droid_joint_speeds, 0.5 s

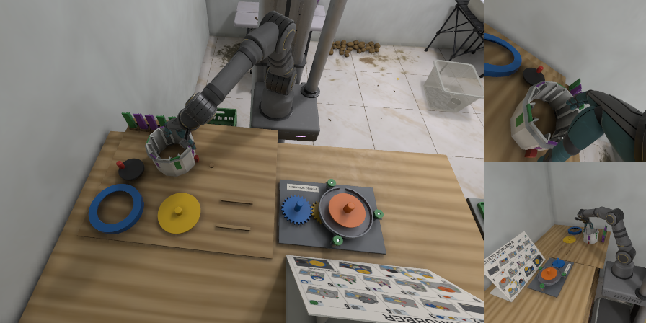R joints 19 18 -16 89 -33 71 92, 380 -322 993, 0 1 -100, -44 -90 -1, 81, tips 13 -13 102, 18 92 103, 4 93 104. Torso joints 479. Base. Camera 830 -87 1621, -53 -4 -85, -8 100 0

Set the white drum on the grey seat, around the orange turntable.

[0.09, 0.14, -0.05, -0.08, 0.05, -0.07, -0.01, 0.00, 0.000, 0.000, 0.000, 0.000, 0.000, 0.000, 0.000, 0.000, 0.000, 0.000, 0.000, 0.000, 0.000]
